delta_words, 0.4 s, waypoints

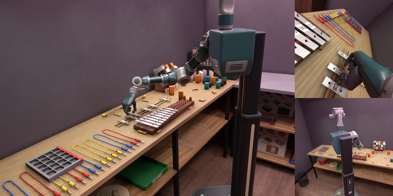R -151 633 1455, 1 100 -1, -62 0 -78, 13, tips 18 27 107, 17 67 108, 7 43 74, -10 40 66, -22 39 59. Base. Camera 670, -2 34 94, 100 6 0

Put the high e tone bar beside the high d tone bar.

R right 2 down 28 away 6 tipaway 0 open 1t500499500i500500500m500500500r500500500l500500500 B500500500
